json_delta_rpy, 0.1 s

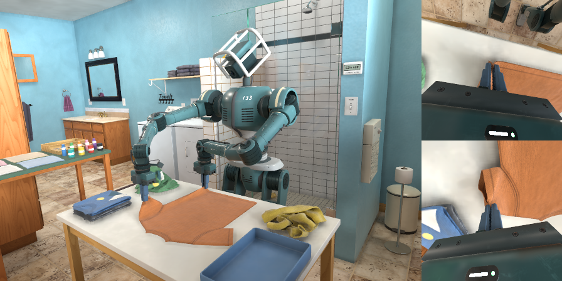R 570 -193 906, 3 -1 -100, 0 100 -1, 2. L 252 -120 873, 0 -4 -100, 0 100 -4, 6. Base. Camera 1278 776 1382, -76 -62 -20, -63 78 -5

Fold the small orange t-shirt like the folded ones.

{"right": {"position": {"x": -0.2, "y": 6.8, "z": 8.0}, "rotation": {"roll": -0.5, "pitch": -0.3, "yaw": -0.1}, "grip": 0.00}, "left": {"position": {"x": 0.1, "y": 1.8, "z": 3.6}, "rotation": {"roll": -0.8, "pitch": -0.1, "yaw": 0.0}, "grip": 0.06}}
